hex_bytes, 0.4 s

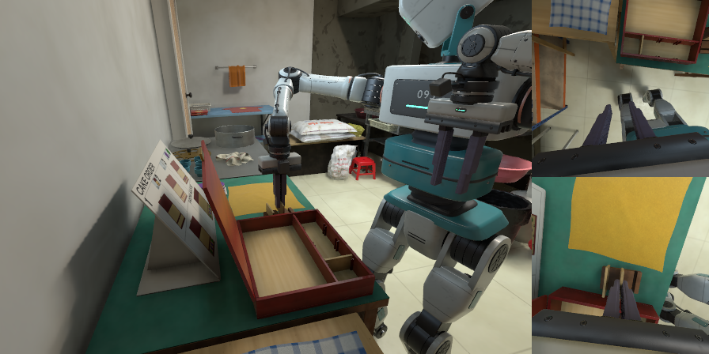R 37 421 797, 0 100 -1, 95 0 30, 5. L 377 231 510, 0 100 0, -48 0 88, 40. Base. Camera 1260, -1 38 93, 100 2 0

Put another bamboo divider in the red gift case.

68A81846182E83A445FFF800800800800800800B03800800800
